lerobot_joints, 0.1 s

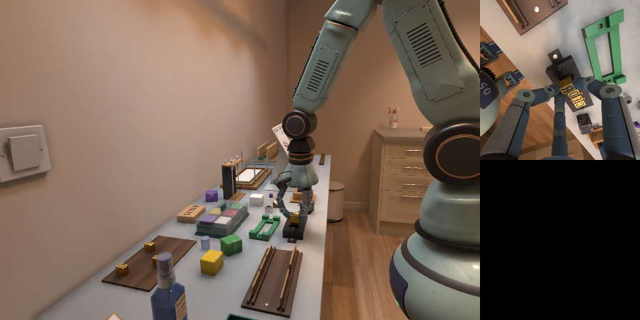R joints 11 9 138 -2 24 46, 294 -73 62, 1 -4 -100, 56 -82 4, 17, tips 0 -9 146, 28 15 146, -8 4 146. Torso joints 276. Base. Camera 179 640 369, 37 -91 -20, -93 -36 -4
{"j1.pos": 11.3, "j2.pos": 8.8, "j3.pos": 138.5, "j4.pos": -2.2, "j5.pos": 24.1, "j6.pos": 46.4, "grip.pos": 12, "thumb_x.pos": 0.0, "thumb_y.pos": -9.1, "thumb_z.pos": 146.1, "index_x.pos": 27.5, "index_y.pos": 15.0, "index_z.pos": 145.8, "middle_x.pos": -7.6, "middle_y.pos": 3.7, "middle_z.pos": 146.3, "t1.pos": 276.4, "forward.pos": 0.0, "left.pos": 0.0, "turn_left.pos": 0.0}

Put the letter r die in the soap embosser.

{"j1.pos": 9.3, "j2.pos": 9.5, "j3.pos": 138.3, "j4.pos": -9.0, "j5.pos": 24.1, "j6.pos": 54.6, "grip.pos": 1, "thumb_x.pos": 0.0, "thumb_y.pos": -6.6, "thumb_z.pos": 145.0, "index_x.pos": 18.7, "index_y.pos": 10.1, "index_z.pos": 143.1, "middle_x.pos": -3.3, "middle_y.pos": 4.7, "middle_z.pos": 144.9, "t1.pos": 276.4, "forward.pos": 0.0, "left.pos": 0.2, "turn_left.pos": 0.0}
